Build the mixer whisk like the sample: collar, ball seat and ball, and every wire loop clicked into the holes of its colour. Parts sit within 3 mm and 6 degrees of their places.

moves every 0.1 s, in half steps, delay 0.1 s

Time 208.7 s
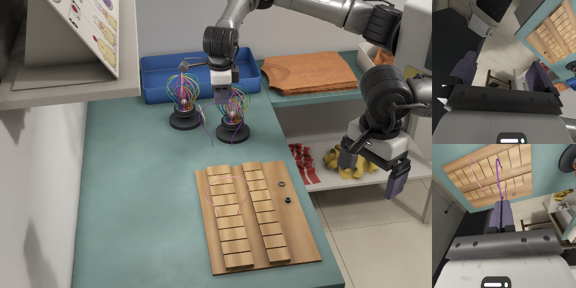C537 R493698565500600500499500600001e523648641 L562662438500600500439500580094e642632444

R504458553500536500500e520488544
R505474554501538499500e519500545
R504488553501538499500e517508544
R505496551500538500500e517512544
R505502551500538500500e519514545
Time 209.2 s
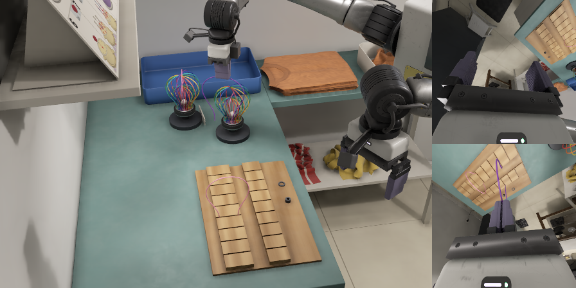C537 R494687579500600500531500595001e528646653 L562662438500600500439500580094e642632444

R505506554500538500500
R504506553500538500500
R504506553500538500500
R505506551500538500500
R505506554501538499500
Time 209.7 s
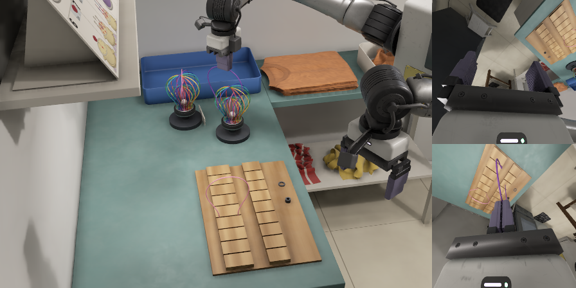C537 R495688592500600500562500579001e533651665 L562662438500600500439500580094e642632444

R505506554501538499500
R504506553500538500500
R505506551500538500500
R505506554500538500500
R505506554500538500500
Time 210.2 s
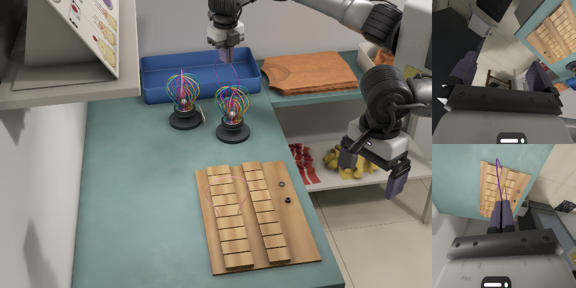C537 R497690606500600500585500553001e539658675 L562662438500600500439500580094e642632444

R505506554500538500500
R504506553500538500500
R505506551501538499500
R505506551501538499500
R504506553501538501500
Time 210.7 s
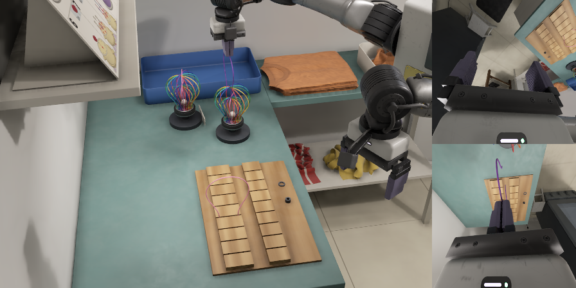C537 R498691620500600500598500520001e546666683 L562662438500600500439500580094e642632444

R505506554501538501500
R505506554500538500500
R504506553500538500500e527534519
R504506553500536500500e525538516
R505506551500536500500e523532514
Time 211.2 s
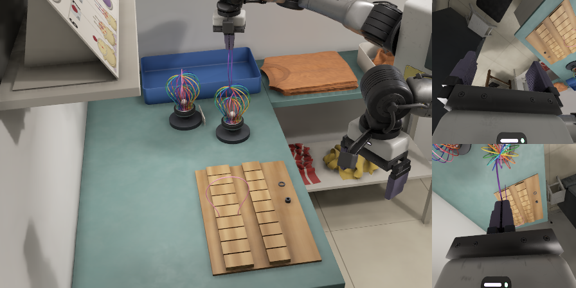C537 R499693634500600500599500486001e554674689 L562662438500600500439500580094e642632444

R506506549500536500500e523520514
R503506540501530499500e523514514
R504502529500520500500e516506510
R501500513500510500500e507502505
hold
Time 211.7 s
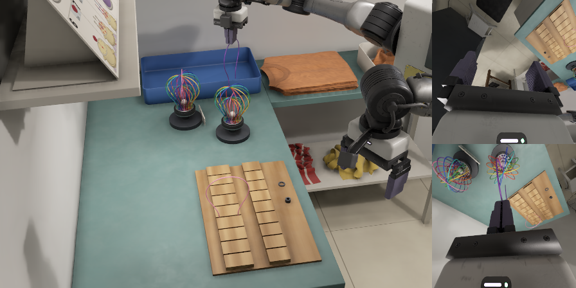C537 R500694645500600500591500459001e559679693 L562662438500600500439500580094e642631444

hold
R500498500
R500504500
R499526501e507496505
R497554500e518502511
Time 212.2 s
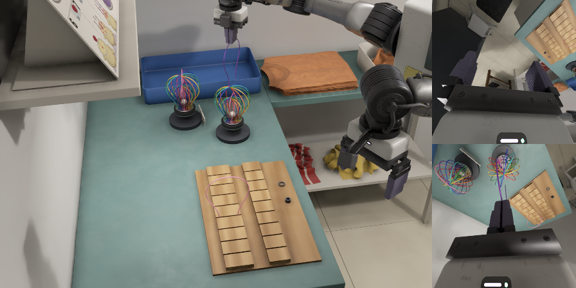C537 R500695646500600500591500458001e560679693 L562662438500600500439500580094e642632444

R499580501
R500596500
R500604500
R501600499e514512507
R500588500
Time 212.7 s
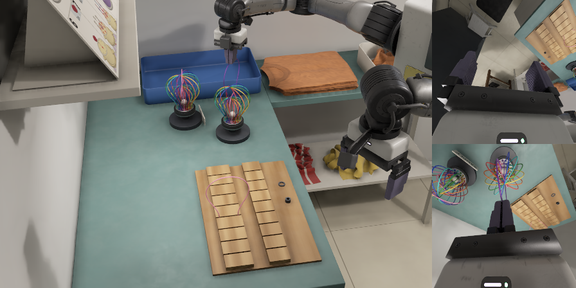C537 R500715646501600500591499458001e564680695 L562662438500600500439500580094e642632444

R500574500
R500552500
R500532500
R501522499
R503522500
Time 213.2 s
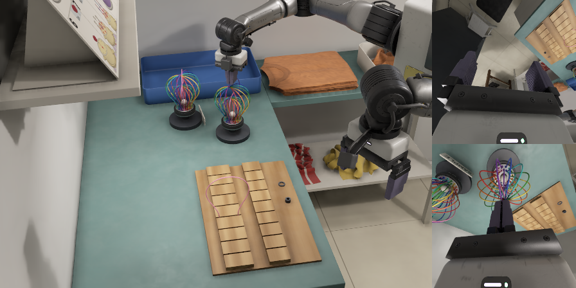C537 R500732646500600500591500458001e565681696 L562662438500600500439500580094e642632444

R504522499
R504520499
R504518499
R506516500
R506510500
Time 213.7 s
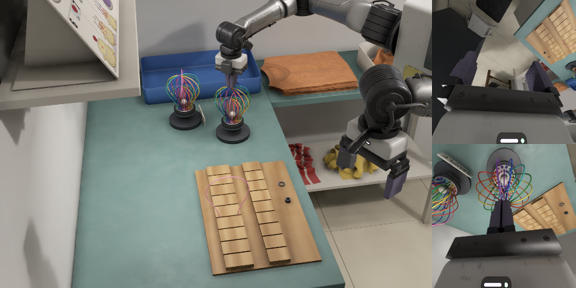C537 R500735646500600500591500458001e565681696 L562662438500600500440500580094e642632444

R501502501e503510500
R501496501e499506499
R500492500e500502500
R499490501
hold
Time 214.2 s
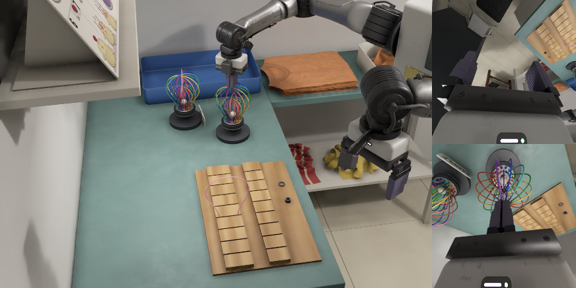C537 R500735646501600500591499458001e565682696 L563663438500600500439500580094e642632444

hold
hold
R500502500
R500506500500500500512
hold
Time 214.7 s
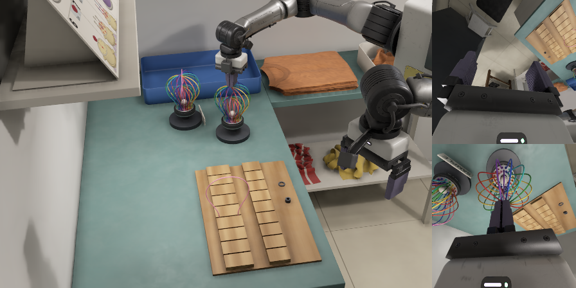C537 R500735646500600500591500458001e565682696 L562662438500600500439500580094e642632444

hold
hold
R500500500
R500486497
R499474493500496500520
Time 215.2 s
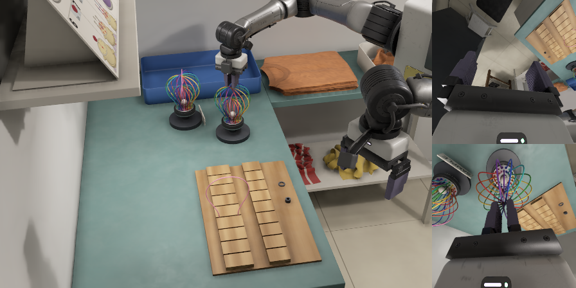C537 R500735646500600500591500458013e565682696 L562662438500600500439500580094e642632444

R500480482501490501500
R499494469500482500500
R499502450500472500500
R497504439500466500500
R497506433500462500500
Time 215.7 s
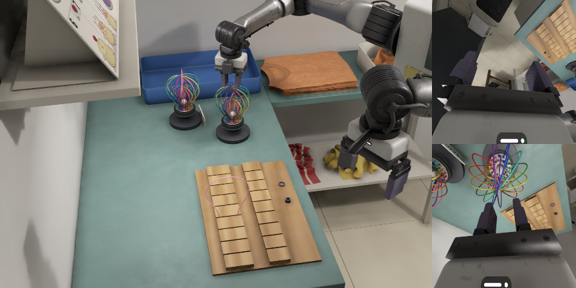C537 R500731638500600500596500473033e561679694 L562662438500600500439500580094e642632444

R497506430500460500500
R497506430500460500500
R497506430500460500500
R498506432499462499500
R498504432499462499500
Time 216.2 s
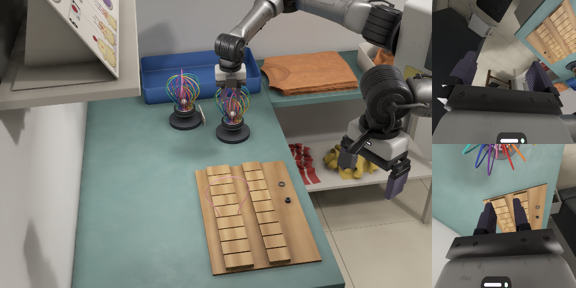C537 R499733620500600501600500508033e548672685 L562662438500600500439500580094e642632444

R497504430500462500500
R497504430499460501500
R497506430499460501500e459490454
R497506430500462500500e461492449
R498506432500462500500e460490442
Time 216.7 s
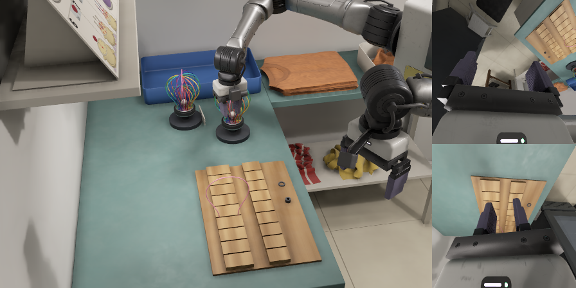C537 R499735602500600500591500542033e537666673 L562662438500600500439500580094e642632444

R497504430500460500500
R497504433500460500500
R497506430500462500500
R497504430499462499500
R497504430499462499500
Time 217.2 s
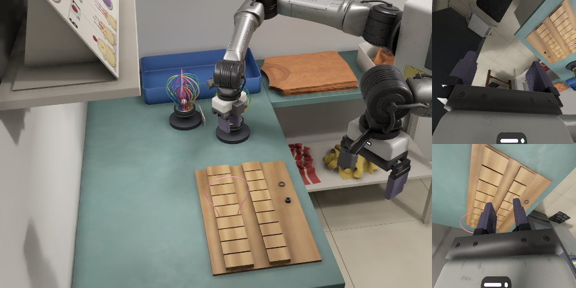C537 R498736583500600501570500571033e527664657 L562662438500600500439500580094e642632444

R498506432500462500500
R498506432499460501500e477490435
R497504430499460501500e480490435
R496504432500462500500
R497504430500462500500
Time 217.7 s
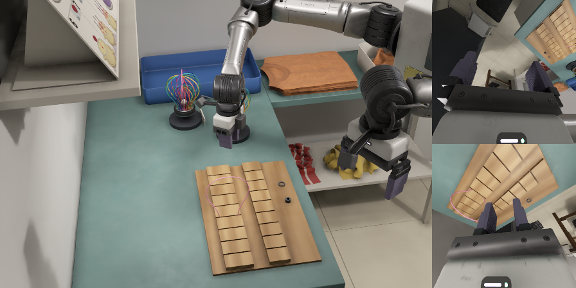C537 R497737566500600500541500591033e520662640 L562662438500600500439500580094e642632444

R497506430500460500500
R497506430500460500500
R497506430500462500500
R498506432499462501500
R498506435499462501500
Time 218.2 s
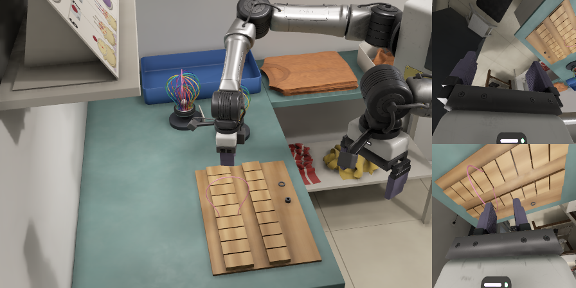C537 R496739547500600500507499600033e517664623 L562662438500600500439500580094e642632444

R499510448500470500500
R500514460500478500500
R500526476500486500500
R499536487500492500500
R499526496
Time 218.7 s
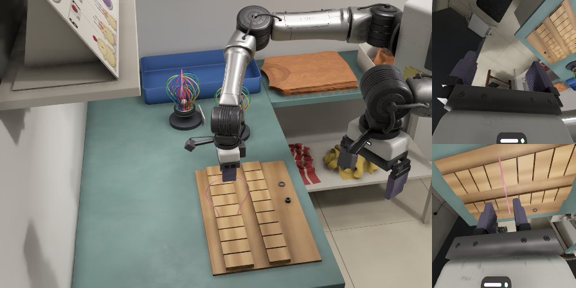C537 R496743536500600500485500599033e516667610 L562662438500600500439500580094e642632444

R500510500
hold
hold
R500500500500500500467
hold
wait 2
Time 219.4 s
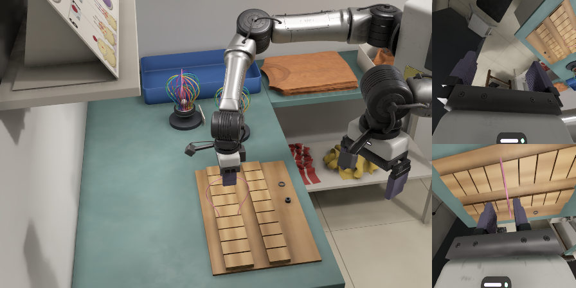C537 R496746536500600500484500599033e516669609 L562662438500600500439500580094e642632444

hold
hold
hold
hold
R500486500
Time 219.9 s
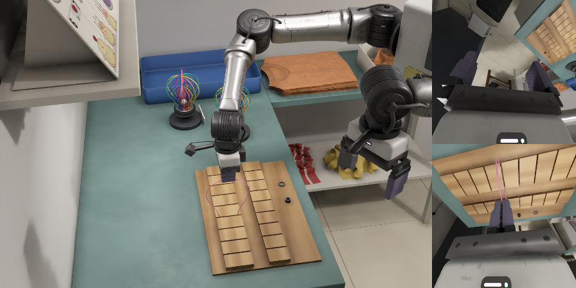C537 R496746536500600500484500599002e516669609 L562662438500600500439500580094e642632444

R500462500
R500432506499504501500e500458516
R498408515500508500500
R500402530500512500500
R502414544500520500500
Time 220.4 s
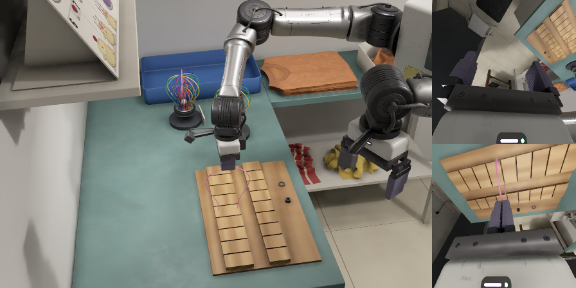C537 R496733537500600500487500599001e517662613 L562662438500600500439500580094e642632444

R503434561500528500500
R504452574501534499500
R502464581501538499500
R503472582500538500500
R503476582500538500500e521490581
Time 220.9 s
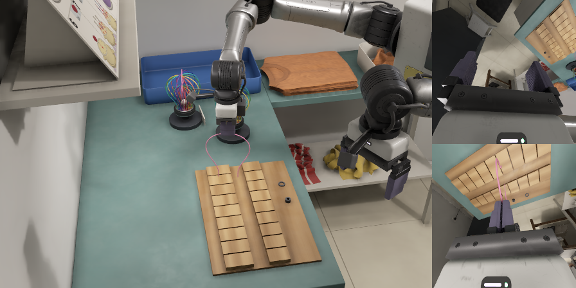C537 R497716554500600500512500599001e519654631 L562662438500600500439500580094e642632444

R503476585500538500500
R502474584501540499500
R502476584501540499500
R503476582500538500500
R503476582500538500500
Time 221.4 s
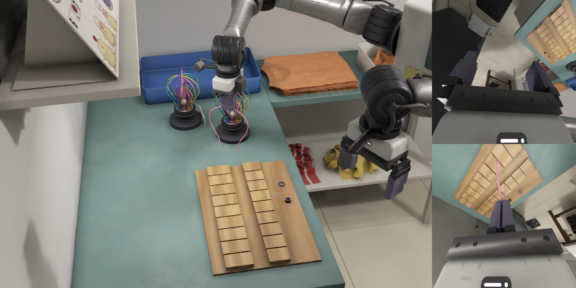C537 R498710575500600500546500589001e525654652 L562662438500600500439500580094e642632444

R502476584500538500500
R502474584500538500500
R503474582501538499500
R503476582501538499500
R503476582500538500500
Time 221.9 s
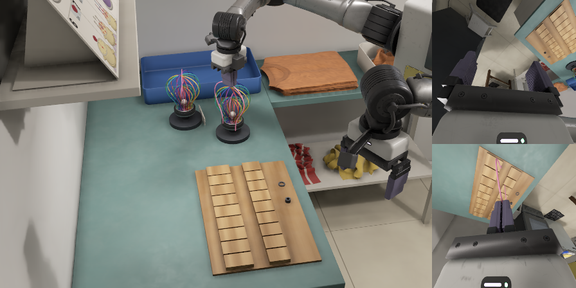C537 R498703597500600500574500568001e535659670 L562662438500600500439500580094e642632444

R503476585500538500500
R502476584500538500500
R503476582501538499500
R503474582501540499500
R502474584500540500500
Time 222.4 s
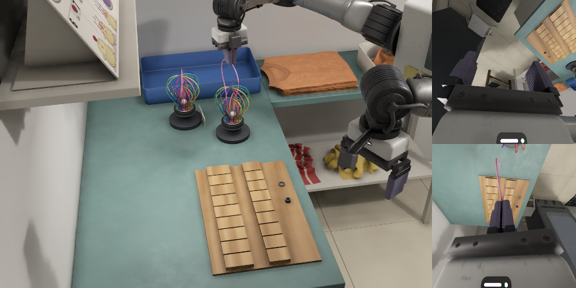C537 R499697619500600500592500538001e547667684 L562662438500600500439500580094e642632444

R502476584500538500500
R503476582501538499500e533534522
R503480572501534499500
R501486558501526501500
R500500540501518501500
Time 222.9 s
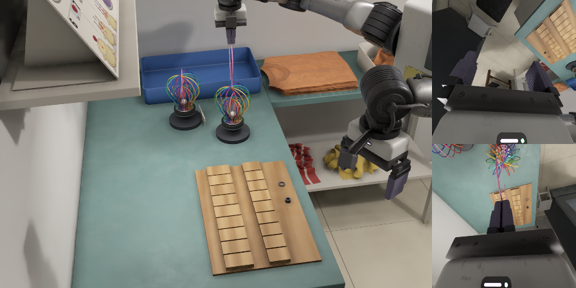C537 R500690640500600500600500505001e556676691 L562662438500600500439500580094e642632444

R501516523500510500500
R501520510
R500512503501502499500
hold
hold
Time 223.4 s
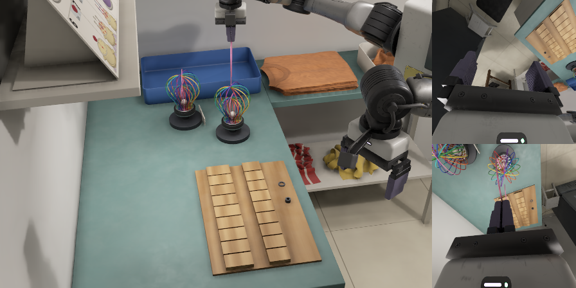C537 R500693646500600500600500496001e559678693 L562662438500600500439500580094e642632444

hold
R503526497
R504556496
R504584499
R501596499
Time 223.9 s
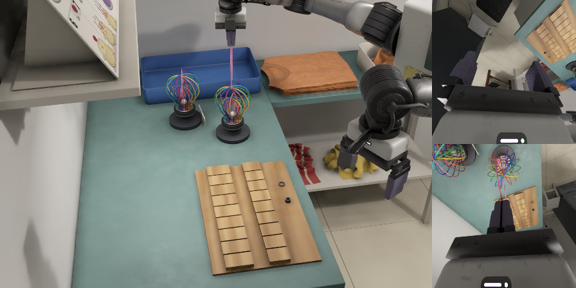C537 R501698646500600500600500495001e561679694 L562662438500600500439500580094e642632444

R500602500
R500602500
R500592500
R500576500e508510503
R499554501e503508500
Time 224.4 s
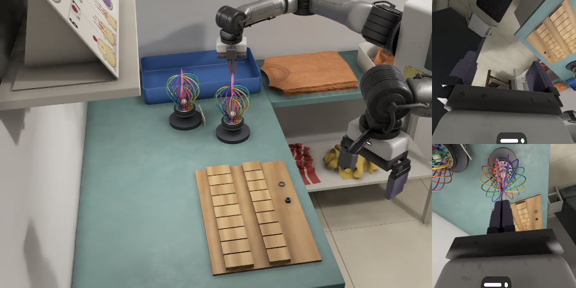C537 R501724646501600500600499495001e565681696 L562662438500600500439500580094e642632444

R500534500
R500524500
R500522500
R500522500
R501518499
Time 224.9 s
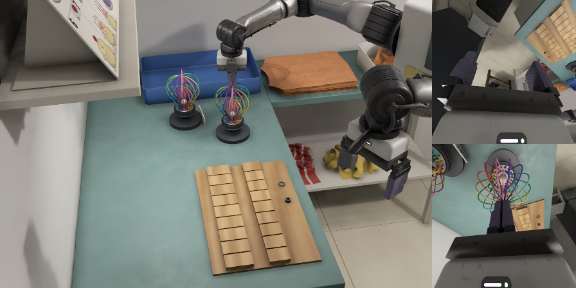C537 R501734646501600500600499495001e565681696 L562662438500600500439500580094e642632444

R504520499500500500500
R507516499
R504510502
R501502501
R500496500
